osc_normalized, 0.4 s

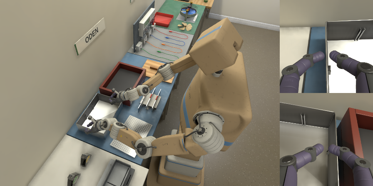R 594 -88 117, 75 -20 -63, -12 -98 17, 7, tips 0 -13 145, 0 11 145. L 667 157 89, 76 -9 -64, -11 -99 0, 8, tips 0 13 145, 0 -11 144. Base. Camera 198 671 1150, 16 -63 -76, -97 -25 1

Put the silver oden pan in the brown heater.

[0.000, 0.000, 0.000, 0.000, 0.000, 0.000, 0.73, 0.000, 0.000, 0.000, 0.000, 0.000, 0.000, 0.004, 0.000, -0.081, -0.004, 0.005, -0.003, 0.90, 0.000, -0.033, -0.001, 0.000, 0.034, 0.001, 0.000, 0.000, 0.000]
